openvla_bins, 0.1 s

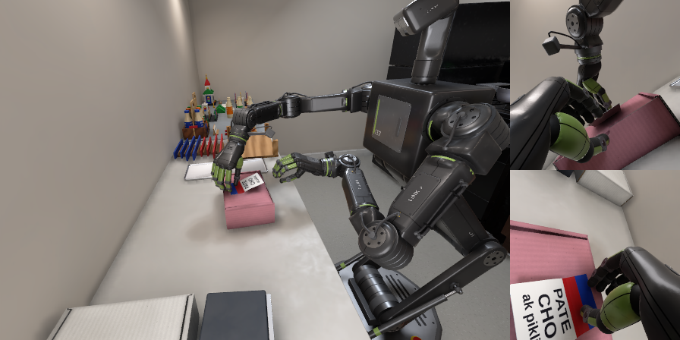R -75 49 787, -3 89 45, -47 38 -80, 27, tips 15 26 124, 21 67 125, 4 68 125, -12 69 122, -28 71 109. L 83 20 813, -77 56 29, 63 69 35, 24, tips 15 -28 124, 21 -66 126, 4 -66 125, -12 -66 121, -28 -69 109. Base. Camera 1312, -5 -90 -44

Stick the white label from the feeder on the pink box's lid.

129 128 128 132 128 125 73 128 128 128 128 128 128 128 128 128 128 128 128 128 128 128 128 136 132 129 137 129 63 128 128 128 128 128 128 128 128 128 128 128 128 128 128 128 128 128 128
